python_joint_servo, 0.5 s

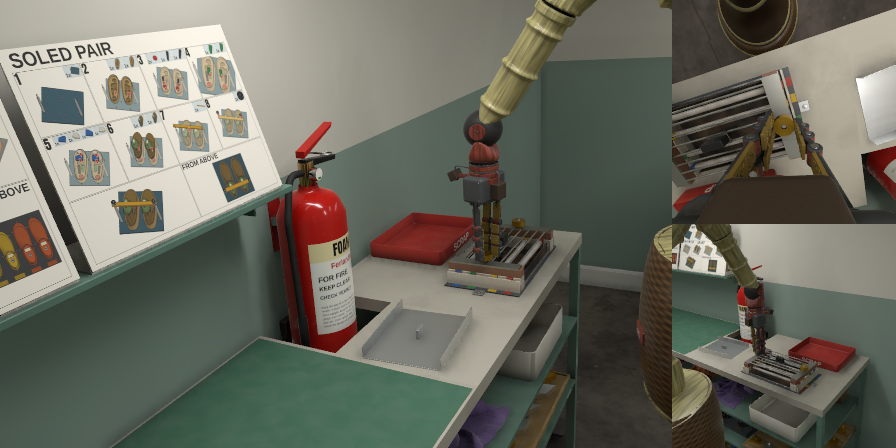R joints 16 11 34 102 0 33 -164, 507 -139 89, 0 0 -100, 54 84 0, 31. Torso joints 210. Base. Camera 462 1263 645, 25 -91 -32, -97 -23 -9
arm.servo_j([0.285, 0.187, 0.591, 1.782, 0.002, 0.574, -2.862])
arm.gripper.move(0.031)
torso.move(0.210)
base.move(0.000, 0.000, 0.000)

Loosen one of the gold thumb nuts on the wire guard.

arm.servo_j([0.285, 0.190, 0.590, 1.778, 0.003, 0.577, -2.887])
arm.gripper.move(0.044)
